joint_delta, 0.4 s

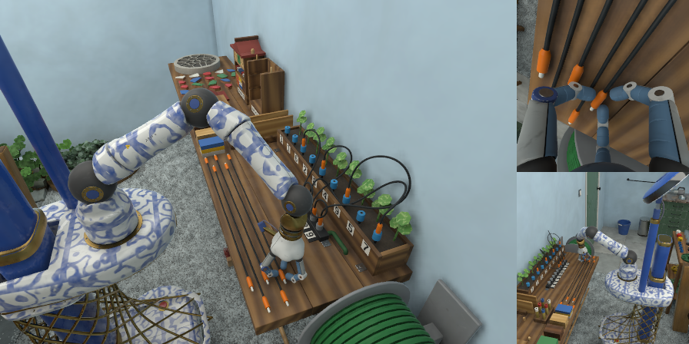R joints -3 58 -47 89 -143 -57 127, 482 -258 4, -16 -7 -98, 99 -1 -16, 24, tips 0 -20 132, 17 10 132, -17 10 133. Torso joints 520. Base. Camera 278 -726 750, 24 76 -61, 95 -32 -3

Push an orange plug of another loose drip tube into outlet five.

R502501502501502504497499t500500500i500500501m500500500 B500500500
